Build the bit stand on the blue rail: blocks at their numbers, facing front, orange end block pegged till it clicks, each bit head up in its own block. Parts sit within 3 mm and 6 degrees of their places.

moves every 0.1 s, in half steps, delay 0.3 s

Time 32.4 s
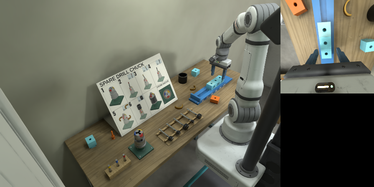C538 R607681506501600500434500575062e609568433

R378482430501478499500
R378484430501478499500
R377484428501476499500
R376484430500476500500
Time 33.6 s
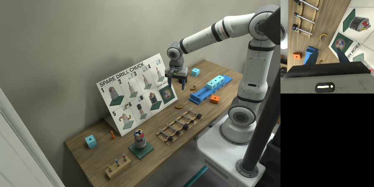C538 R536668465505600507407502537062e605567418

R376482430503474500500
R377482428501472501500
R377482428501472501500
R377482428501472501500
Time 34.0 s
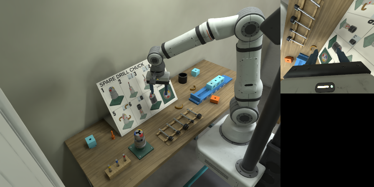C538 R508663449504599510402502519062e589569421

R377482428501470501500
R379484427501470501500
R379494427501468501500
R379504427503468503500
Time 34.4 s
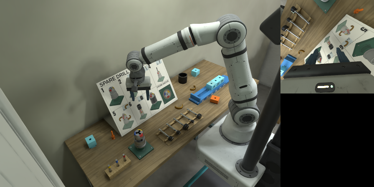C538 R487660437502599512400502502062e576572420

R380522431503470503500
R381536433506472503500
R382554437506472503500
R387562439504472504500
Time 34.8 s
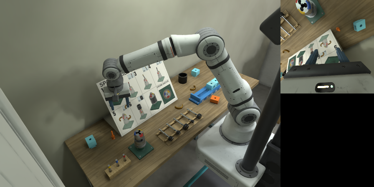C538 R462659422499599514402502480062e557581416

R393570446504472504500
R403572453504474504500
R425562466504480504500
R450542478501486504500
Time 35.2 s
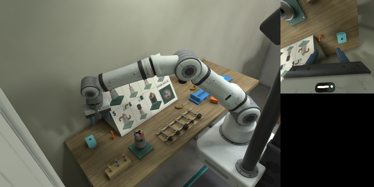C538 R439669409494598517408501461062e537597410

R476520492501492504500
hold
hold
R500500500
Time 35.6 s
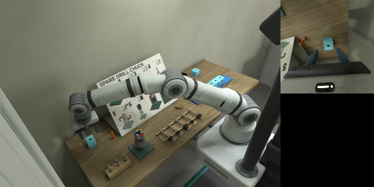C538 R426680402490598518414500450062e524614405

R500502500
R499508499
R499516499500498500500
R496534498500496500500
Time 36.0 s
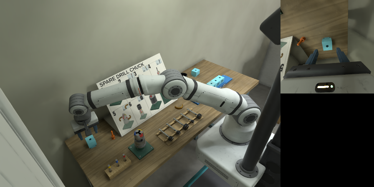C538 R425680402489598518414500449062e524615405

R496548501500496500500
R496554504
R494550505500498500500
R496536504
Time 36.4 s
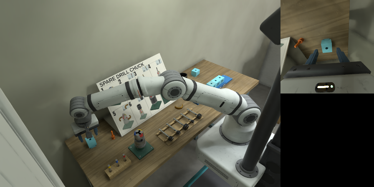C538 R425685402489598518415500448062e523616405

R497520503500500500460
R500508503500500500460
R500504503500500500460
R500502500
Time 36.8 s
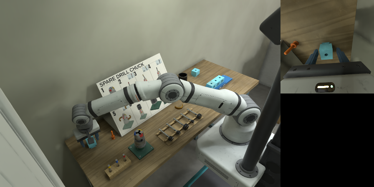C538 R424694403489598518415500447062e521619405

R500500500500500500460
R501498499500500500460
R500498500500500500490
R500498500500500500490
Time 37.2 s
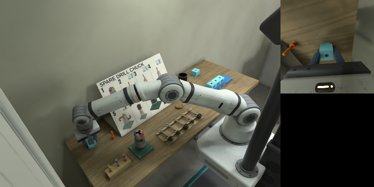C538 R424695403489598518415500447040e521619405

R500500500500500500490
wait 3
R506484500
R514468501499502499500
R537442502494508497500
R564426504492514494500
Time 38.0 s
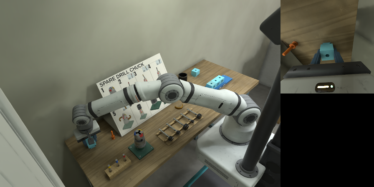C538 R424695403489598518415500447039e521619405

R592418508489518494500
R613424513488522492500
R622434521485526492500
R625444532485528492500
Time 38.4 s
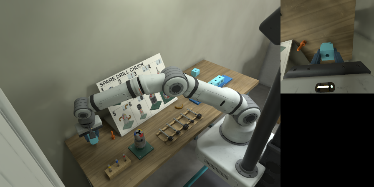C538 R430685403492598515413500451039e526610406

R621458549489528494500
R616468567492526494500
R611478583494526497500
R608486591496526498500
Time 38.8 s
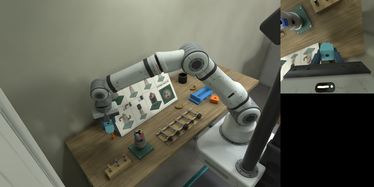C538 R457670409498600505405500469039e551585413

R608490594499526499500
R607492592500526497500
R607496592500526497500
R608498591501526499500
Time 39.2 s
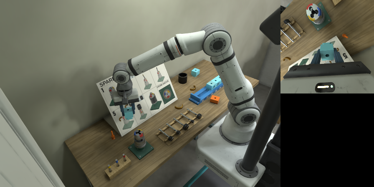C538 R480666425500600501401500487039e570575419

R612502590501526499500
R614502585503524500500
R615506584503524497500
R618506581504524499500
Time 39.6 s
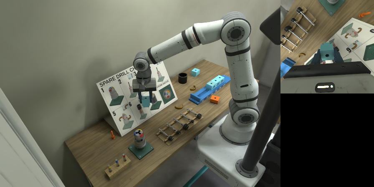C538 R499665441501600501400501503039e582570422

R620508580506524497500
R621506576506524497500
R620508577504524496500
R620508577506524497500
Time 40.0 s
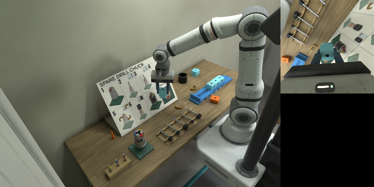C538 R525667460501600502402500522039e601567420

R623508577506524497500
R624508576507524496500
R623508577506522495500
R623508577506522495500
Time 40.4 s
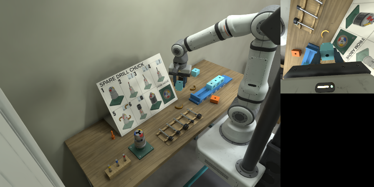C538 R546668473502600505407500536039e608567416

R623508577507522496500
R624510576507524496500
R624510576507524493500
R626510577506522492500
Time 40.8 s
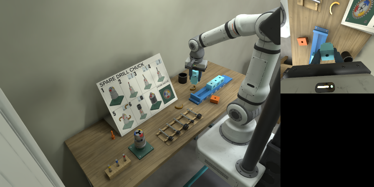C538 R571670488505600507414500551039e610567413

R626512577507522493500
R624514576507522493500
R617522571507522493500
R605532564505520493500
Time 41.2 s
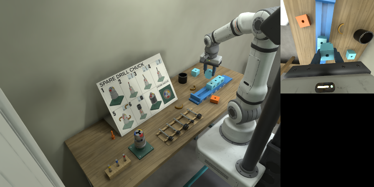C538 R596672502509599510423500564039e608567418

R575550546503514494500
R543560526503508494500
R514556509503504497500
R500540500501502499500
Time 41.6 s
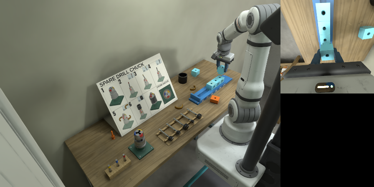C538 R619676516514598512434500575039e609568430

R497522497
hold
hold
hold
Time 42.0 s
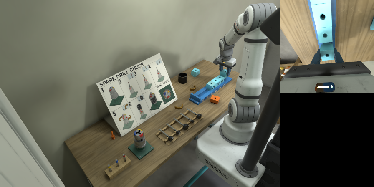C538 R624687519516598513437500578039e610569440

R500504500
R500508500
R499516499
R496520496500498500500
R489518491
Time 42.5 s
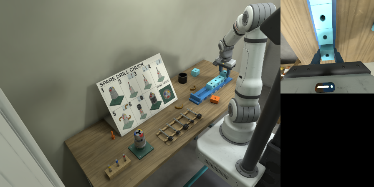C538 R624688518516598513437500578039e610570440

R484512485
R474508478
R467508473
R463508469
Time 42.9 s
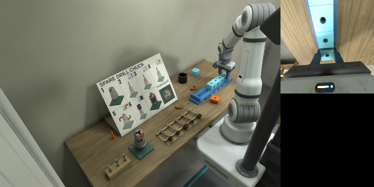C538 R623692518516598513436500577039e610570442

R464508470
R473508476
R481508485500500500510
R489508491
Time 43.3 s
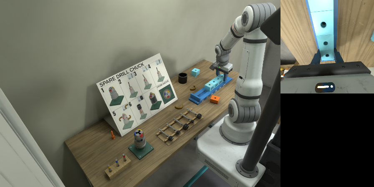C538 R617692513516598513436500577039e608569438

hold
hold
hold
hold
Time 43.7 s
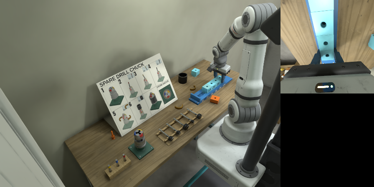C538 R614692510517598514436500577039e607569436

hold
hold
hold
hold
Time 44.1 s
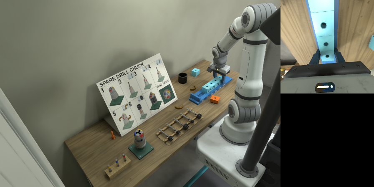C538 R613693509516598513436500577049e607569436

R500488500
R499474501499500501513
R491454508
R479442522498498504500
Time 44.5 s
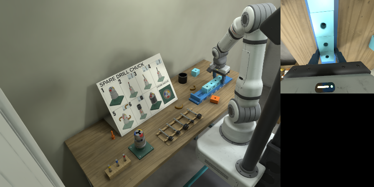C538 R613693509516598513436500577049e607569436

R457446545495496507500
R436460567491492511500
R420480584488490511500
R413494591488490514500
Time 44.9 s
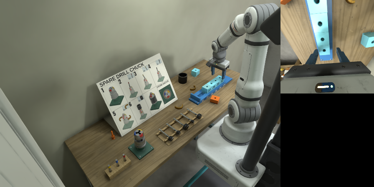C538 R609682514514598512435499576062e607568433

R414506590488492514500
R420510584490492512500
R439512564493494510500
R461508541495496507500
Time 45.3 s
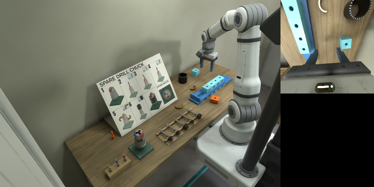C538 R594679529506600505431500572062e604571445

R482504519
hold
hold
hold
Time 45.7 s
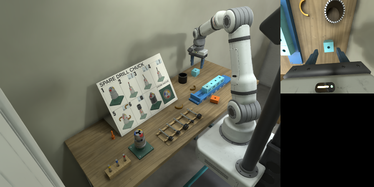C538 R583681541500600500428500570062e600577460

hold
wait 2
R500506500
R500516500
R499532501
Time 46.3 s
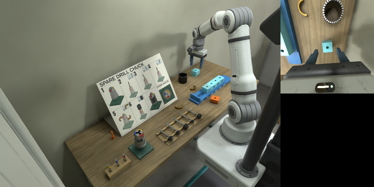C538 R583681541500600500428500570062e599578461

R500544503
R500548500
R500544500
R500530500
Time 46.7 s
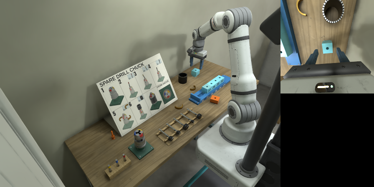C538 R583686541500600500428500570062e599579464

R500518500500500500460
R500508500500500500460
R500504500500500500460
R500502500500500500460
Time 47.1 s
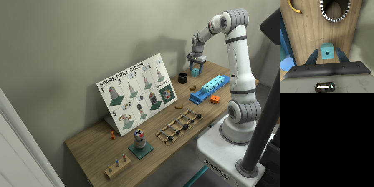C538 R583693541500600500428500570062e598581467

R500500500500500500460
R500500500500500500490
R500500500500500500490
R500500500500500500490
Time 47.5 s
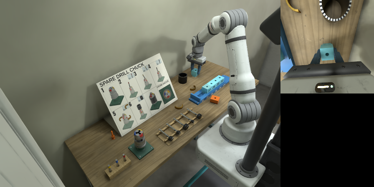C538 R583694542500600500428500570039e598581467

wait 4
R501486499500502500500
R506472497500510500500
R513454493500526500500
R522448488500546500500
R529454484500562500500
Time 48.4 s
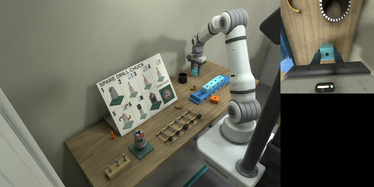C538 R583693541500600500429500571039e598581467

R533466480500574500500
R536478480500578500500
R536482480499580501500
R536486480499580501500
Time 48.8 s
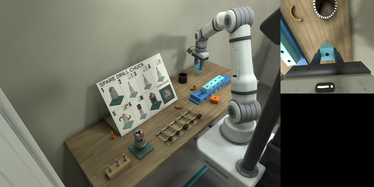C538 R588684539500600500457500590039e601577461

R535488482500580500500
R535488482500580500500
R536488480500578500500
R538490482499578501500
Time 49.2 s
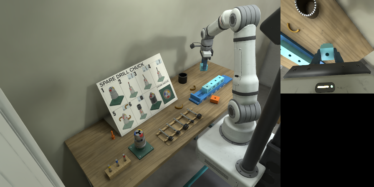C538 R596680535499600500520500598039e605574454

R536492483500580500500
R536492483500580500500
R536492483500580500500
R538494482500580500500
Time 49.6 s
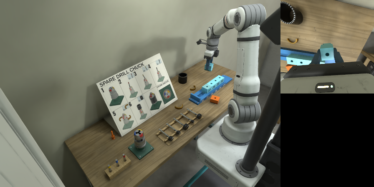C538 R602678531499600500563500578039e606573451

R537496485500580500500
R539496486500578500500
R539498486501578501500
R539502486501580501500
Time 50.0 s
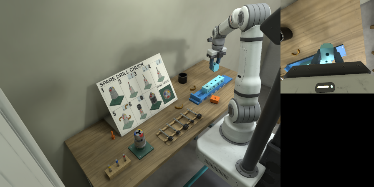C538 R610677528500600501595500531039e609572447

R537504485501580499500
R535514482500580500500
R531524477500578500500
R525538474499570501500
